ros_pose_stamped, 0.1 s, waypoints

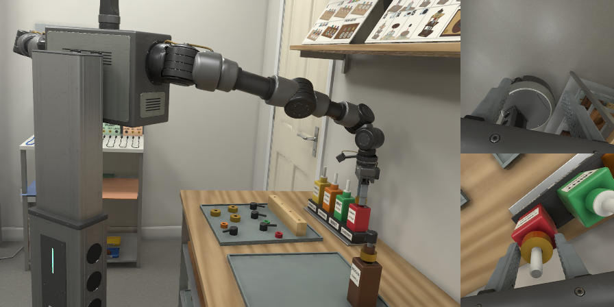R 464 -742 151, 0 0 -100, 94 33 0, 46. L 426 484 234, 0 0 -100, 70 -71 0, 68. Base. Camera -993 -975 598, 87 44 -22, 47 -88 7
right_pose: {position: {x: 0.4642, y: -0.7424, z: 0.1513}, orientation: {x: -0.579, y: -0.816, z: 0.002, w: 0.001}}
right_gripper: {position: 0.0463}
left_pose: {position: {x: 0.4261, y: 0.4837, z: 0.2342}, orientation: {x: 0.926, y: 0.378, z: 0.002, w: 0.001}}
left_gripper: {position: 0.0675}
base: {forward: 0.0000, left: 0.0000, turn_left: 0.000}

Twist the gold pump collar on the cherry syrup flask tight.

right_pose: {position: {x: 0.4647, y: -0.7418, z: 0.1518}, orientation: {x: -0.578, y: -0.816, z: 0.001, w: 0.000}}
left_pose: {position: {x: 0.4271, y: 0.4836, z: 0.2340}, orientation: {x: 0.926, y: 0.378, z: 0.002, w: 0.001}}
base: {forward: -0.0001, left: 0.0000, turn_left: 0.000}
